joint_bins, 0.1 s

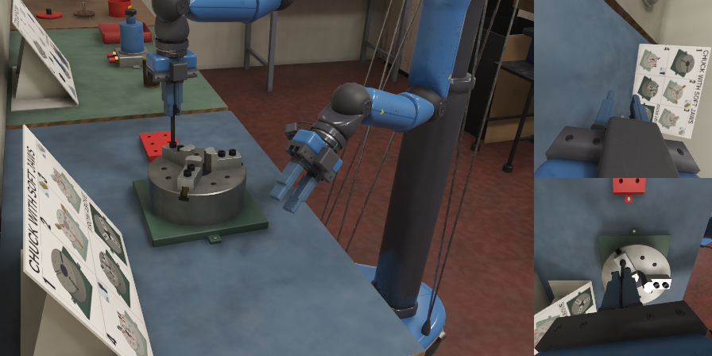R joints -32 58 40 0 -97 -73, 632 122 216, 1 0 -100, -97 -24 -1, 7. L joints 30 -9 119 0 -60 69, 480 449 165, 66 39 -64, 70 -1 72, 30. Torso joints 783. Base. Camera 791 1251 685, -28 -83 -49, -96 29 6

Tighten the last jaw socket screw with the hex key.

128 129 127 128 129 172 0 128 128 128 128 128 128 81 128 128 128 128
